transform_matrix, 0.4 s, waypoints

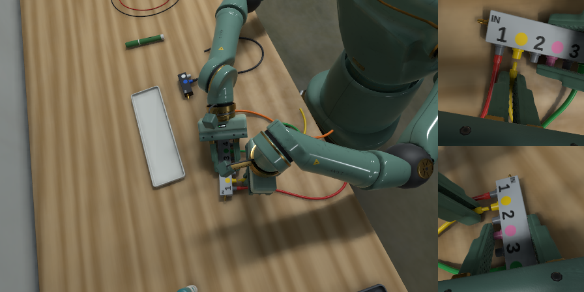R 764 134 17, 36 68 -64, 88 -47 -1, 40. L 738 191 16, 23 -13 -96, -48 -88 0, 6. Camera 827 349 676, -10 -38 -92, -86 50 -11
right matrix: 0.303 0.883 0.359 0.764 0.561 -0.470 0.681 0.134 0.770 -0.005 -0.638 0.017; gripper: 0.040
left matrix: 0.847 -0.478 0.233 0.738 -0.461 -0.879 -0.125 0.191 0.265 -0.001 -0.964 0.016; gripper: 0.006

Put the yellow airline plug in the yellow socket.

right matrix: 0.304 0.885 0.353 0.763 0.564 -0.466 0.682 0.134 0.768 -0.008 -0.640 0.017; gripper: 0.030
left matrix: 0.847 -0.478 0.233 0.743 -0.461 -0.878 -0.125 0.189 0.265 -0.002 -0.964 0.016; gripper: 0.000
